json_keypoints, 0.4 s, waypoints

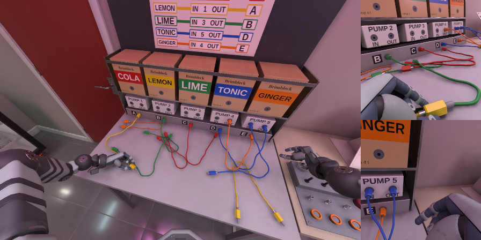R 408 -413 192, 52 37 -77, 57 -82 -1, 17, tips 13 19 105, 13 59 105, 6 36 62, -8 34 56. L 445 252 13, -24 -69 -69, -84 50 -21, 8, tips 16 -24 105, 13 -53 106, 5 -37 62, -8 -34 56. Base. Head 0 45. Camera 134 0 650, 71 0 -71, 0 -100 0
{"right": {"points": [345.6, -457.4, 283.9, 397.7, -398.1, 191.7, 418.7, -428.2, 191.5], "thumb": [12.7, 18.6, 104.6], "index": [13.2, 59.5, 105.1], "middle": [5.6, 36.5, 62.3], "ring": [-8.2, 33.6, 55.8]}, "left": {"points": [474.1, 334.7, 95.0, 433.3, 259.4, 9.8, 456.9, 245.2, 15.7], "thumb": [15.9, -23.9, 104.8], "index": [12.7, -52.7, 105.8], "middle": [5.1, -36.5, 62.3], "ring": [-8.3, -33.8, 55.8]}, "base": [0.0, 0.0, 0.000], "head": [0.001, 0.785]}

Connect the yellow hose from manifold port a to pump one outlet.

{"right": {"points": [345.8, -457.4, 283.8, 398.0, -398.0, 191.7, 418.9, -428.1, 191.5], "thumb": [12.6, 18.8, 104.6], "index": [13.1, 59.3, 105.1], "middle": [5.6, 36.2, 61.8], "ring": [-8.2, 33.6, 55.7]}, "left": {"points": [474.2, 334.3, 98.9, 436.8, 257.1, 14.4, 453.5, 247.0, 18.6], "thumb": [16.9, -57.3, 89.4], "index": [20.0, -19.0, 88.0], "middle": [5.2, -36.6, 57.6], "ring": [-8.3, -33.8, 52.3]}, "base": [0.0, -0.1, 0.000]}
